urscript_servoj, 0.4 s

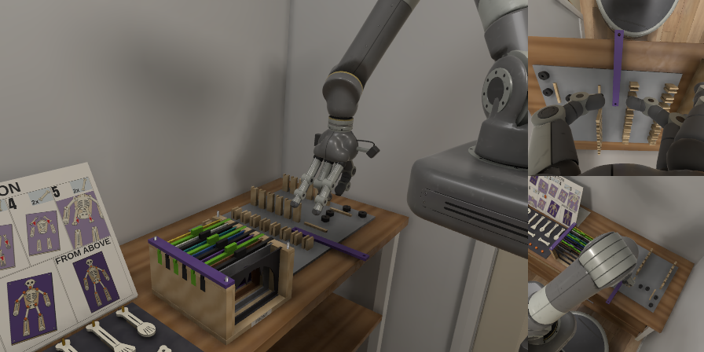R joints 37 37 33 128 -54 31 -75, 465 -52 145, 0 0 -100, -17 99 0, 32, tips 0 -30 158, 30 124 156, 0 26 160, -30 125 157. Torso joints 884. Base. Camera -159 740 559, 70 -62 -35, -65 -76 4
servoj([0.6446, 0.6440, 0.5720, 2.2376, -0.9353, 0.5451, -1.3065])
rq_move(201)
set_thumb([0.000, -0.030, 0.158])
set_index([0.030, 0.124, 0.156])
set_middle([0.000, 0.026, 0.160])
set_ring([-0.030, 0.125, 0.157])
set_torso([0.884])
set_base([0.000, 0.000, 0.0000])

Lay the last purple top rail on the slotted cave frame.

servoj([0.5202, 0.7707, 0.4200, 2.2083, -1.0624, 0.4070, -1.1583])
rq_move(202)
set_thumb([0.000, -0.029, 0.158])
set_index([0.030, 0.124, 0.158])
set_middle([0.000, 0.027, 0.160])
set_base([0.000, 0.000, -0.0001])
